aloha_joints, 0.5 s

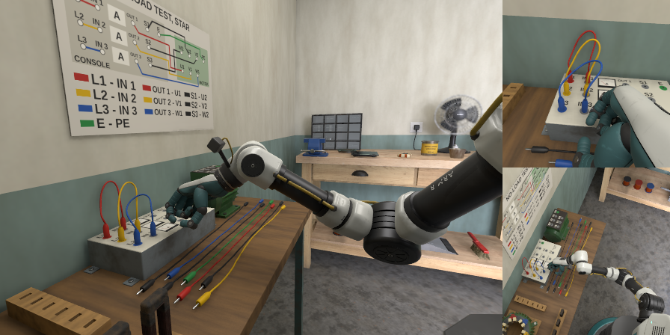R joints 24 39 110 45 -69 46, 581 -330 91, 27 51 -82, 93 -35 8, 8, tips 17 31 106, 18 64 108, 6 43 74, -10 41 66, -22 39 59. Torso joints 246. Base. Camera 291 122 306, 25 -95 -17, -97 -25 -2
[0.416, 0.683, 1.920, 0.785, -1.196, 0.800, 0.08, 0.017, 0.031, 0.106, 0.018, 0.064, 0.108, 0.006, 0.043, 0.074, -0.010, 0.041, 0.066, -0.022, 0.039, 0.059, 0.246, 0.000, 0.000, 0.000]

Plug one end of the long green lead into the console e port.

[0.449, 0.763, 1.880, 1.083, -1.306, 0.431, 0.08, 0.017, 0.031, 0.106, 0.017, 0.064, 0.108, 0.007, 0.043, 0.075, -0.010, 0.041, 0.065, -0.021, 0.039, 0.059, 0.246, 0.000, 0.000, 0.000]
